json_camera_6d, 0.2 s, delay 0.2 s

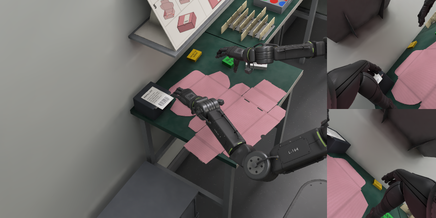R 270 -196 1904, -27 41 87, -76 -65 7, 81, tips 13 -11 103, 18 89 104, 3 90 105, -11 90 102, -24 88 86. L 91 -28 1778, -16 33 93, 52 83 -20, 81, tips 13 10 103, 18 -89 104, 3 -90 105, -11 -90 102, -24 -88 86. Base. Camera 2234, -8 -65 -76
{"right": {"position": [0.270, -0.196, 1.904], "rotation": [-0.598, 0.640, -0.483, -0.755, -0.651, 0.072], "gripper": 0.081, "thumb": [0.013, -0.011, 0.103], "index": [0.018, 0.089, 0.104], "middle": [0.003, 0.090, 0.105], "ring": [-0.011, 0.090, 0.102], "little": [-0.024, 0.088, 0.086]}, "left": {"position": [0.091, -0.028, 1.778], "rotation": [0.837, -0.457, 0.302, 0.524, 0.828, -0.199], "gripper": 0.081, "thumb": [0.013, 0.010, 0.103], "index": [0.018, -0.089, 0.104], "middle": [0.003, -0.090, 0.105], "ring": [-0.011, -0.090, 0.102], "little": [-0.024, -0.088, 0.086]}, "base": [0.000, 0.000, 0.000]}

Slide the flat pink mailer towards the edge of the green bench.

{"right": {"position": [0.271, -0.190, 1.910], "rotation": [-0.598, 0.640, -0.483, -0.755, -0.651, 0.072], "gripper": 0.078, "thumb": [0.013, -0.006, 0.104], "index": [0.018, 0.084, 0.105], "middle": [0.003, 0.085, 0.105], "ring": [-0.011, 0.085, 0.102], "little": [-0.024, 0.085, 0.088]}, "left": {"position": [0.092, -0.022, 1.784], "rotation": [0.837, -0.456, 0.303, 0.524, 0.828, -0.200], "gripper": 0.075, "thumb": [0.013, 0.002, 0.104], "index": [0.018, -0.081, 0.105], "middle": [0.003, -0.081, 0.105], "ring": [-0.011, -0.082, 0.102], "little": [-0.024, -0.082, 0.089]}, "base": [0.000, 0.000, 0.000]}
